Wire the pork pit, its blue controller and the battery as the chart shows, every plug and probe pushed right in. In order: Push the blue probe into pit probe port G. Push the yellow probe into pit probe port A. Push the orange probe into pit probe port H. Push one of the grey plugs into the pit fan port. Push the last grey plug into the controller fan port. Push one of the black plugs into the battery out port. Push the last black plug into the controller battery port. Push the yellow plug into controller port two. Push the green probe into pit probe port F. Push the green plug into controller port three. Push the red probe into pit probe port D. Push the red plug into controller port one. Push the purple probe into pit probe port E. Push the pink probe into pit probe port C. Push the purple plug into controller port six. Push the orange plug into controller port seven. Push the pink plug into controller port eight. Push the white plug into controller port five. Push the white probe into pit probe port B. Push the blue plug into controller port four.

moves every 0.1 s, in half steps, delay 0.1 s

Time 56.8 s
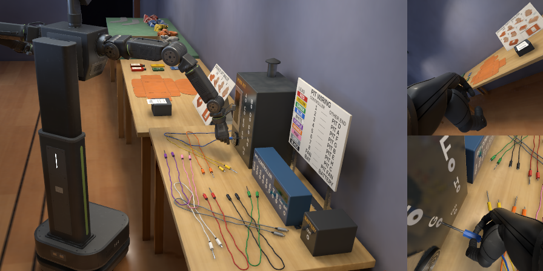C525 R542727728528576558511558419002t515528590i516547591m505538553r492536547l481535542e476628736 L285689878525594524431535437013t514479591i514442591m505463562r491466556l482467550e233623793

R487500498t502512494i502488493m500500499
R490498499t501507497i501493496
hold
hold
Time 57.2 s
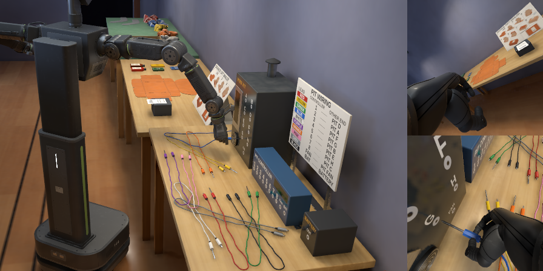C525 R541727727528577558511558419002t516527590i515547592m505538552r492536547l481535542e475627736 L285689878525594524431535437013t514479591i514442591m505463562r491466556l482467550e233623793

hold
R498498501500496500500
R498498501500492500500
R497496499500490500500
R497496499500490500500
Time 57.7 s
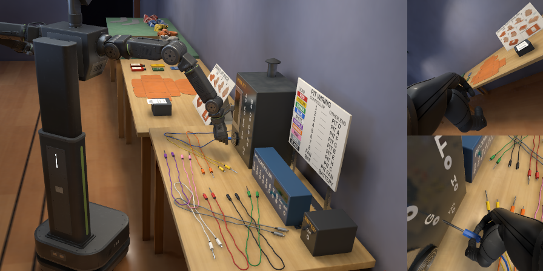C525 R541727727526577559513558419003t516527590i515548592m505538552r492536547l481535542e475627735 L285689878525594524431535437013t514479591i514442591m505463562r491466556l482467550e233623793

hold
R498498501
hold
hold
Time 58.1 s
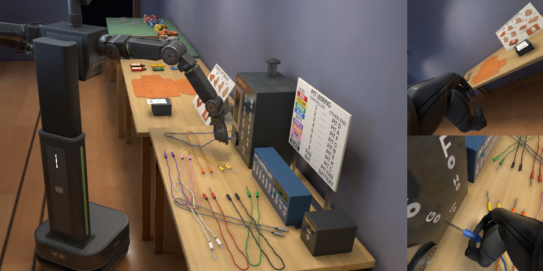C525 R541727727524577560516558420003t516527590i515548592m505538552r492536547l481535542e475627735 L285689878525594524431535437013t514479591i514442591m505463562r491466556l482467550e233623793

hold
hold
R498498501
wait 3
R500496500499498503500
R503496501499498505500
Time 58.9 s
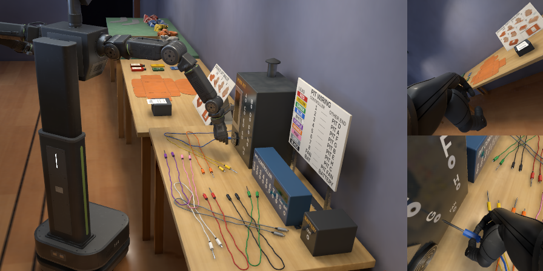C525 R541727727524577560516558420003t516527590i515547592m505538552r492536547l481535542e475626735 L285689878525594524431535437013t514479591i514442591m505463562r491466556l482467550e233623793

R507496503498496508500
R508496502499496510500
R508498502498498508500
R508498502
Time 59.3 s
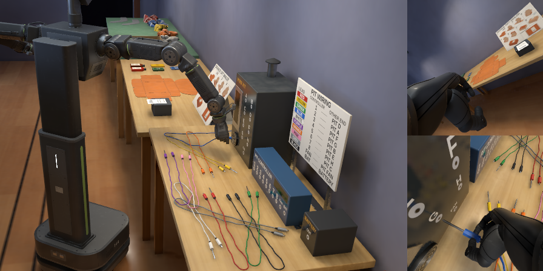C525 R542726727519578560515558420003t516527590i515547592m505538552r492536547l481535542e476628736 L285689878525594524431535437013t514479591i514442591m505463562r491466556l482467550e233623793

R507498503
R505498501
hold
Rt500509496i502490494m500500501
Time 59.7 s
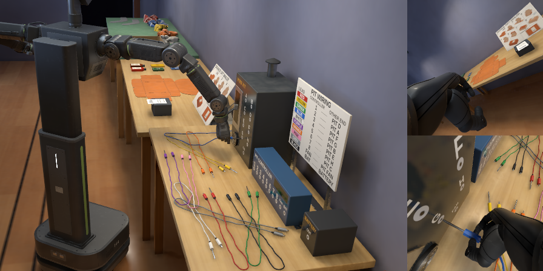C525 R542726728518579559514557419003t516527590i515548592m505538552r492536547l481535542e476629736 L285689878525594524431535437013t514479591i514442591m505463562r491466556l482467550e233623793

Rt500511495i502489493
Rt501512494i503487492
Rt501514494i502486491
Rt502515493i502485490
